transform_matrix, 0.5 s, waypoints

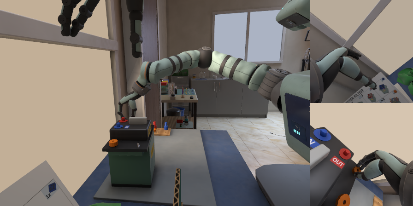R 641 -177 197, -1 1 -100, 100 -4 -1, 14, tips 12 26 105, 20 52 105, 5 53 105. L 536 240 445, 34 0 -94, -94 0 -34, 81, tips 13 10 103, 18 -89 104, 3 -90 105. Base. Camera 426 501 413, 15 -96 -22, -99 -15 -4
right matrix: 0.041 0.999 -0.008 0.641 0.999 -0.040 0.007 -0.177 0.007 -0.008 -1.000 0.197; gripper: 0.014; thumb: 0.012 0.026 0.105; index: 0.020 0.052 0.105; middle: 0.005 0.053 0.105
left matrix: 0.000 -0.940 0.340 0.536 -1.000 0.001 0.000 0.240 0.000 -0.340 -0.940 0.445; gripper: 0.081; thumb: 0.013 0.010 0.103; index: 0.018 -0.089 0.104; middle: 0.003 -0.090 0.105
base: 0.000 0.000 0.000

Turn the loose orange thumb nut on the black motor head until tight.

right matrix: 0.943 0.334 -0.004 0.645 0.334 -0.943 0.000 -0.176 -0.004 -0.002 -1.000 0.193; gripper: 0.015; index: 0.020 0.053 0.105
left matrix: -0.001 -0.941 0.338 0.538 -1.000 0.001 -0.001 0.241 0.000 -0.338 -0.941 0.445
